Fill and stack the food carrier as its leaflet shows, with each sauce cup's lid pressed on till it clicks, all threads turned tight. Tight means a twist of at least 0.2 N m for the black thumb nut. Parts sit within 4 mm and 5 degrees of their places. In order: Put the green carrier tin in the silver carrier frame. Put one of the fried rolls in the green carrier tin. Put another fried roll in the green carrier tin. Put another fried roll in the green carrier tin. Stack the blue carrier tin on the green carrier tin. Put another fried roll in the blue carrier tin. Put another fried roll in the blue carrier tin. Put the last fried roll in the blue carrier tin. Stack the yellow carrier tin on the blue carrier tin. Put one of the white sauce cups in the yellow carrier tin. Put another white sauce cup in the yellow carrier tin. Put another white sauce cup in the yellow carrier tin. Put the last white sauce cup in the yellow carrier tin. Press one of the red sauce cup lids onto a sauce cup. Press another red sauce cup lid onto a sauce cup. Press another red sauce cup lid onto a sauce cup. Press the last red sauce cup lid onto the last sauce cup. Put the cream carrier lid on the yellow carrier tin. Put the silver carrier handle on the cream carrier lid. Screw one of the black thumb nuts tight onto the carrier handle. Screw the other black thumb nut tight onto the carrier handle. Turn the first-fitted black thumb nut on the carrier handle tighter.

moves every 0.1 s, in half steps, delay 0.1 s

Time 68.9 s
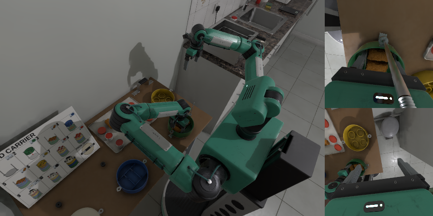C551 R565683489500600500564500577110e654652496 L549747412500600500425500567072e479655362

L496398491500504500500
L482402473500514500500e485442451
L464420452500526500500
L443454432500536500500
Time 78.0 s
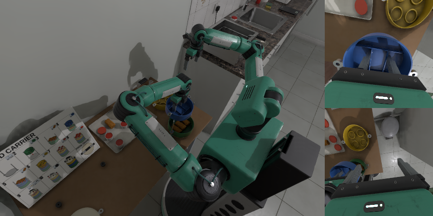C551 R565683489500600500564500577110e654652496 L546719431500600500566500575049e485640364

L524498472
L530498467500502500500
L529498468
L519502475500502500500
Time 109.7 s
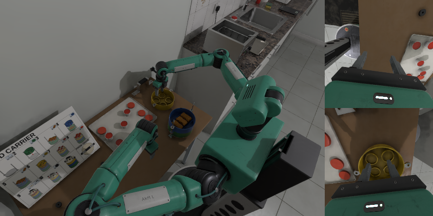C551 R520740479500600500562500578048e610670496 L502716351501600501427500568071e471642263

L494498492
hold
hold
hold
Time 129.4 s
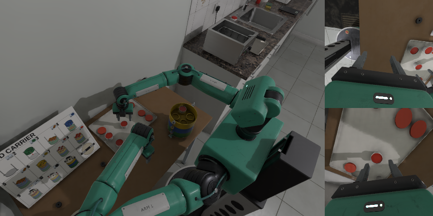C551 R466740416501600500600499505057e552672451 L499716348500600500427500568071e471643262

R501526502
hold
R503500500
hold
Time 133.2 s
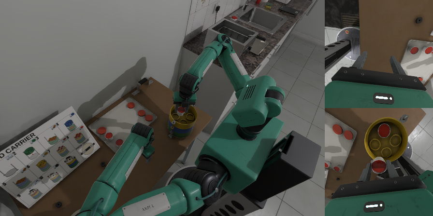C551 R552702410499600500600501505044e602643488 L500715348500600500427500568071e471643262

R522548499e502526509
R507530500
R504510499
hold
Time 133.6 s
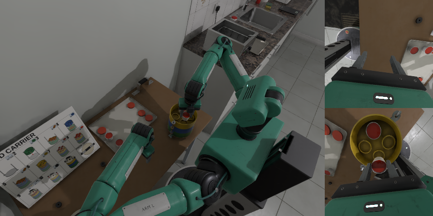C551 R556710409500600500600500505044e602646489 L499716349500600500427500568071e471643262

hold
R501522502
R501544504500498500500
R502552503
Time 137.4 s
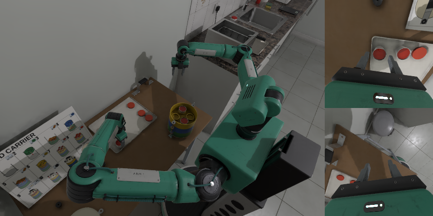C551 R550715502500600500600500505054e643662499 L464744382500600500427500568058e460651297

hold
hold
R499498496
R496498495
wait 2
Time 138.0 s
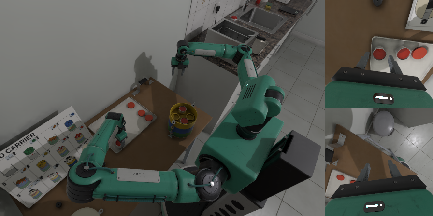C551 R549715502500600500600500505054e642662499 L464744382500600500427500568058e460651297

hold
L501514502
L500530503
L498534501
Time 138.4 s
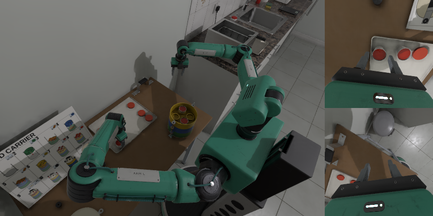C551 R549715502500600500600500505054e642662499 L464747383500600500427500568058e460652298

L499528498
L500514497e496518505
R503498498
L502498499
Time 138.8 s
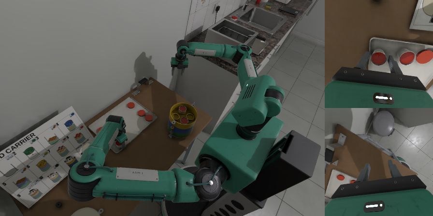C551 R549715502500600500600500505054e642662499 L464751383500600500427500568058e459655298

hold
hold
hold
L500498497500500500484
hold
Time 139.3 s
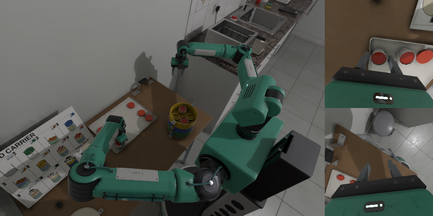C551 R549715502500600500600500505054e642662499 L464751383500600500427500568046e459655299

L502498499
hold
L502484499
L504458499
L515430503500504500500
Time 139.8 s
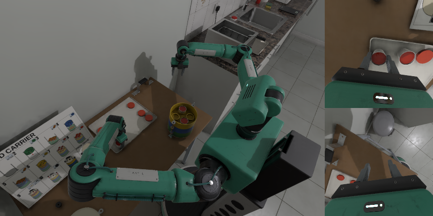C551 R549715502500600500600500505054e642662499 L464749383500600500427500568045e459654297

L534412512500508500500
L558414524500514500500
L582430535500522500500e510458543
L594444541498526501500e512460562
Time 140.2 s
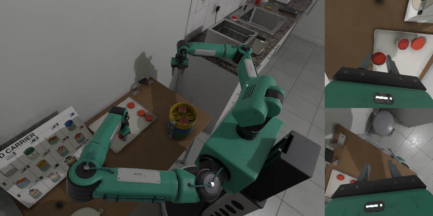C551 R549715502500600500600500505054e642662499 L473732387500600500433500574045e461645300

L600450545500526500500e513466566
L601454544500526500500e515470569
L600454542500526500500e517470572
L599454540499528498500e520472573
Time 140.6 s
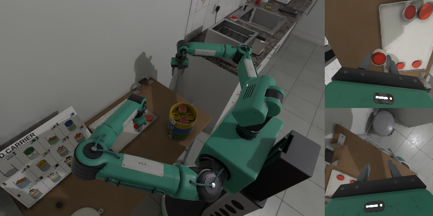C551 R549715502500600500600500505054e642662499 L495721397499600500450500586045e465637315

L599454540500528497500e526474573
L598454543502526499500e530476575
L598452543500526500500e534476577
L599454540500526500500e541472577
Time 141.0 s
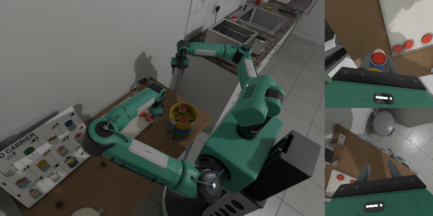C551 R549715502500600500600500505054e642662499 L514712406500600500466500594045e469632328

L599454540502526499500
L595468538502526499500
L589492538500524500500
L568518526499518498500
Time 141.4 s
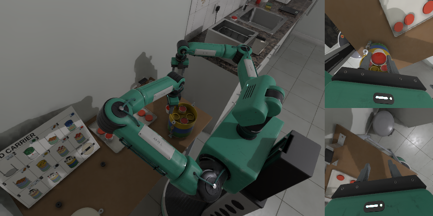C551 R549715502500600500600500505054e642662499 L535703416499600500486500599045e479627345

L533536513502510499500
L508536501e503516518
L500518497
hold
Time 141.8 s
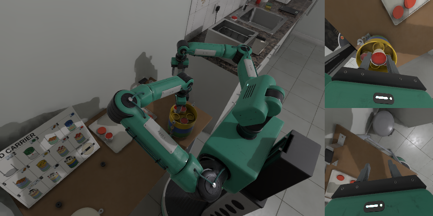C551 R549715502500600500600500505054e642662499 L544709420500600500495500600045e483629354

hold
hold
L502520496
L501542494499500498500
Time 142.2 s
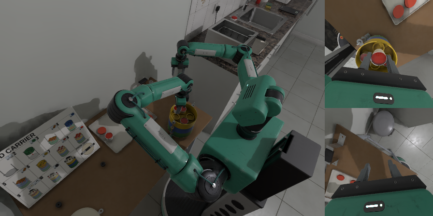C551 R549715502500600500600500505054e642662499 L545710420500600500495500600045e483629355

L502550496
L500550497
L500540497
L500528497
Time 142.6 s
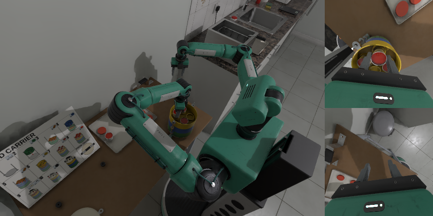C551 R549715502500600500600500505054e642662499 L545722420501600499495501600045e482636358

hold
L500502497
L500498497
hold
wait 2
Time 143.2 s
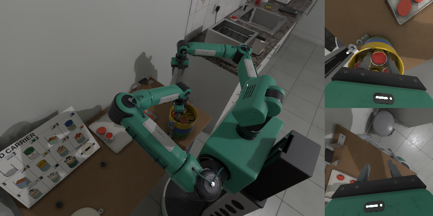C551 R549715502500600500600500505054e642662499 L545724420500600500495500600045e482637359

L500500497
hold
L500500497
hold
hold
L500500497
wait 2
L500500497500500500513
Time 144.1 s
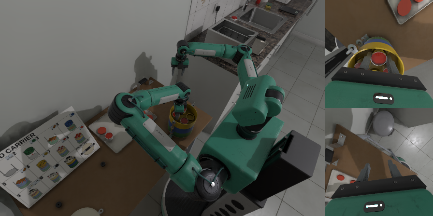C551 R549715502500600500600500505054e642662499 L545725420500600500495500600045e482637359

hold
hold
hold
L500482497e503488498
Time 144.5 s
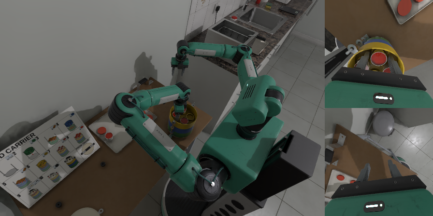C551 R549715502500600500600500505054e642662499 L545725420500600499495501600058e482637359

L500450497
L484430492
L452426484
L422452477
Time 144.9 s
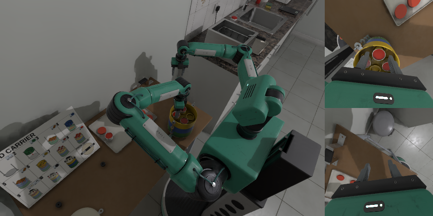C551 R549715502500600500600500505054e642662499 L540712418500600500495500600058e480631351

L401498472
L391532470e453528432
L390542468
L393540468
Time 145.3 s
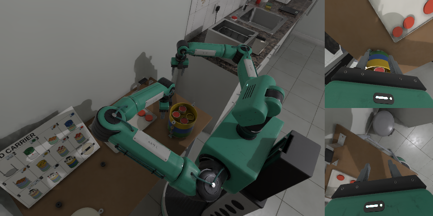C551 R549715502500600500600500505054e642662499 L517716412501600500495500600058e470636335

L394540470
L394542470e471532439
L391542470
L391540470
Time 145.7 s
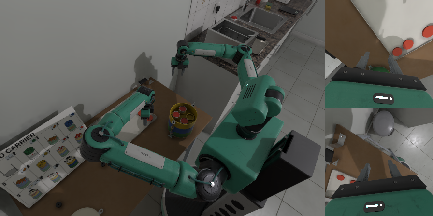C551 R549715502500600500600500505054e642662499 L496725407501600500495500600058e465642325

L393542468
L393542468
L393540471e488532461
L393540471e491526469
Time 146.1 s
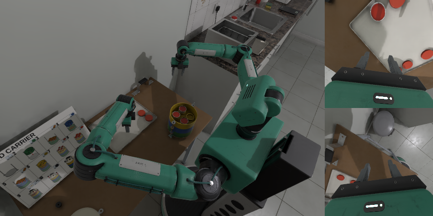C551 R549715502500600500600500505054e642662499 L469735399501600500495500600058e460652311

L394540470e493528478
L407534473
L429528479
L455516487
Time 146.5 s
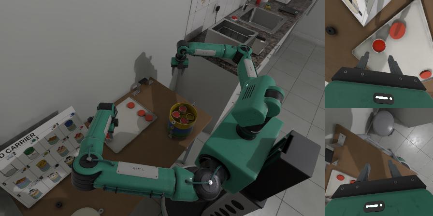C551 R549715502500600500600500505054e642662499 L449743394501600499495501600058e459658306

L482506493
L499498498
hold
hold
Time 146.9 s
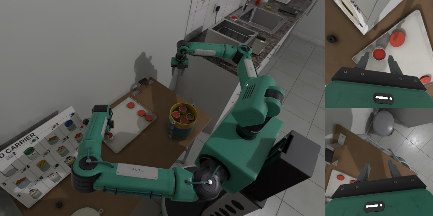C551 R549715502500600500600500505054e642662499 L446744393500600500495501600058e458658306

hold
L502514499
L502530499501500502500
L502532499
L502526499
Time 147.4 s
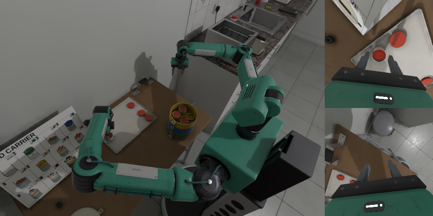C551 R549715502500600500600500505054e642662499 L446749393500600500495500600058e458661306

L502514499
hold
hold
L500498497500500500484
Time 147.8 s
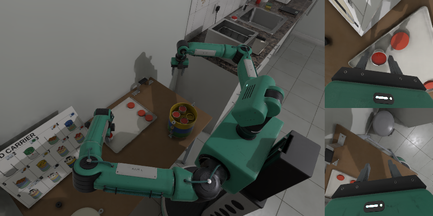C551 R549715502500600500600500505054e642662499 L447752393500600500495500600058e458662307

hold
hold
hold
L502494499
L502472499
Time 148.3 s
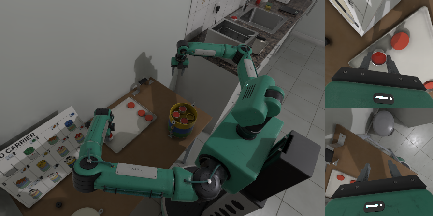C551 R549715502500600500600500505054e642662499 L446751393500600500495500600045e458662307

L506444501
L520420503e505462494
L539408505e508452497
L567418512e508458504
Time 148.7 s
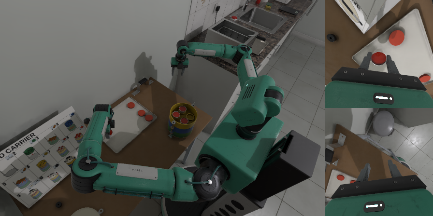C551 R549715502500600500600500505054e642662499 L448741394500600500495500600045e459657305

L589436518e508466514
L601452521e509468528
L605462523e509470536
L608468523e510474540
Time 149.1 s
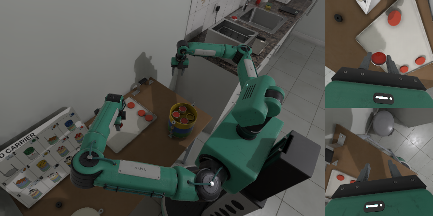C551 R549715502500600500600500505054e642662499 L469725398499600500495500600045e461646309

L610470522e512474546
L609468520e515472549
L610468522e517472555
L610468522e522474561
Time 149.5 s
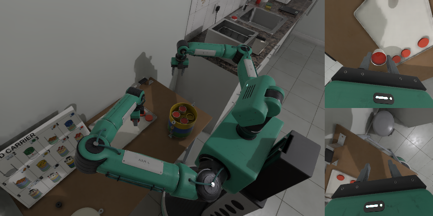C551 R549715502500600500600500505054e642662499 L493718404499600500495500600045e465639320

L610470522e525472562
L610470522e530472565
L607468522e533474566
L607468522e538472566
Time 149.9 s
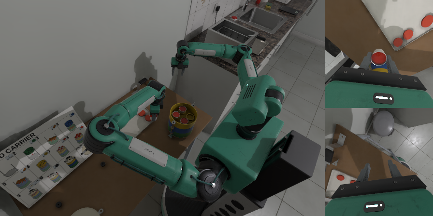C551 R549715502500600500600500505054e642662499 L514713409499600500495500600045e469634330

L609468520e545470569
L609468520e549472568
L609468520e552476568
L607468522e558476566
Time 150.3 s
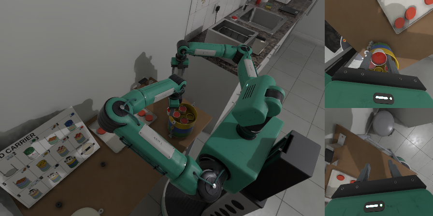C551 R549715502500600500600500505054e642662499 L540705415499600500495500600045e483625350

L606474520e559480564
L599496518e559490564
L582522515
L549538508
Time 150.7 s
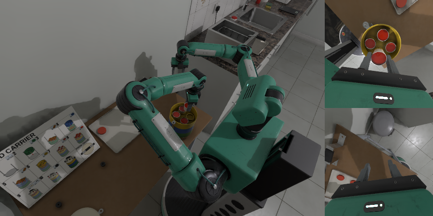C551 R549715502500600500600500505054e642662499 L563703420499600500495500600045e496622364

L520542503
L503526498
hold
hold
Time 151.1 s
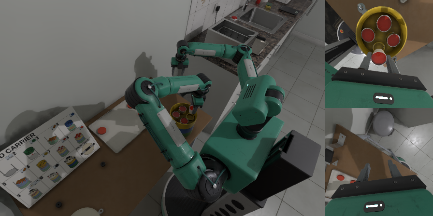C551 R549715502500600500600500505054e642662499 L567710421500600500495500600045e497625367

hold
L500520497502502499500
L499544498
L499554498500502500500
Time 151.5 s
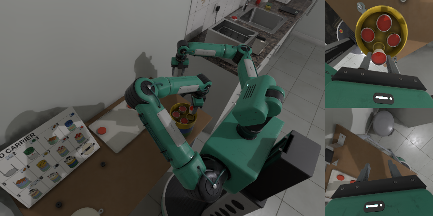C551 R549715502500600500600500505054e642662499 L567713421500600500496500600045e497627369

L500550497
L500540497e503516513
L500528497
hold
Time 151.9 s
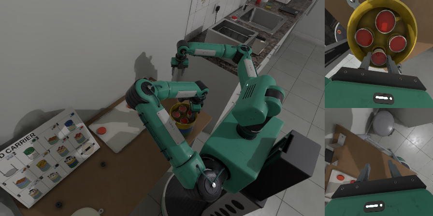C551 R549715502500600500600500505054e642662499 L567723421500600500496500600045e498631372

L500502497
hold
hold
L500500497
hold
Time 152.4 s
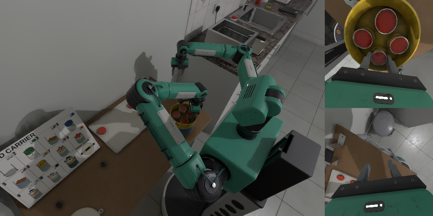C551 R549715502500600500600500505054e642662499 L567725421500600500496500600045e498631372

hold
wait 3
L499498496
hold
hold
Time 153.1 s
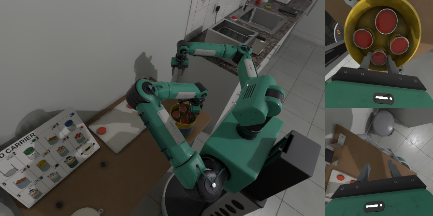C551 R549715502500600500600500505054e642662499 L567725421500600500496500600045e498631372

hold
L500500497
L500502497
hold
hold
L500498497
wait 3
L500498497500500500520
hold
hold
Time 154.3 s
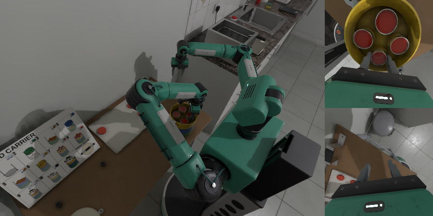C551 R549715502500600500600500505054e642662499 L567725421500600500496500600048e498631372

hold
L500488497
L500464497
L492438499
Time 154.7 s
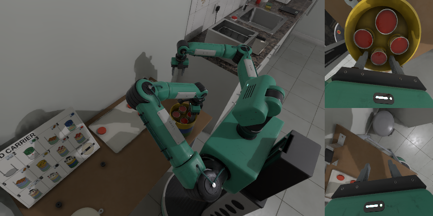C551 R549715502500600500600500505054e642662499 L567723421500600500496500600065e497630371

L469420506500498500500
L443428514500496500500
L417464523500496500500
L397498530500496500500e457518467
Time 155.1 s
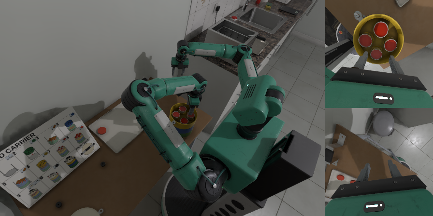C551 R549715502500600500600500505054e642662499 L558708423500600500494500600065e491627362

L393516531500494500500e460524470
L395518530e463530475
L396518529501496502500e467532480
L395520530501494502500e469534483
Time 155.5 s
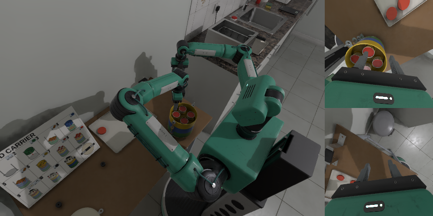C551 R549715502500600500600500505054e642662499 L534712431501600500491500600065e482633356

L395520530501494502500e473536488
L396526532500494500500e478534491
L400534531e483536498
L409548526501496502500e484548505
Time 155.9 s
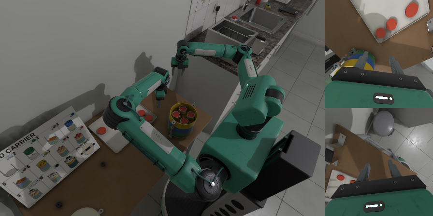C551 R549715502500600500600500505054e642662499 L511718438501600500487501599065e477640354

L417566523501494502500e486558511
L433582518e491560514
L453594514501498502500e496564521
L472592509e499556518
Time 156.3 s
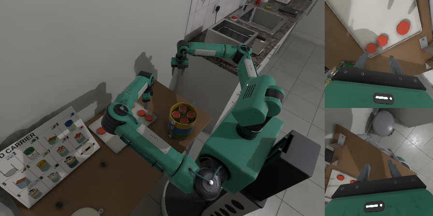C551 R549715502500600500600500505054e642662499 L494733443501600499484501599065e475653356

L487576503e501548517
L499550498
L500522497
hold
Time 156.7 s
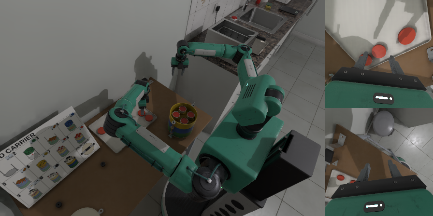C551 R549715502500600500600500505054e642662499 L492748444500600500483500599065e475659358

hold
L500514497
L499530498
L500534500
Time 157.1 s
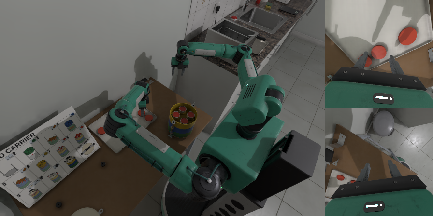C551 R549715502500600500600500505054e642662499 L492751444500600500483500599065e475661358

L502528499
L502514496
L500502497
hold
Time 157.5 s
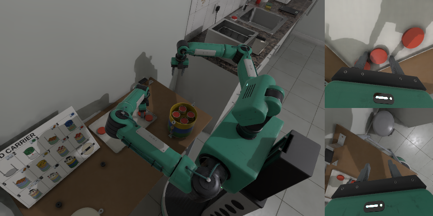C551 R549715502500600500600500505054e642662499 L492756444500600500484500599065e475664359

hold
L500498497500500500466
hold
hold
hold
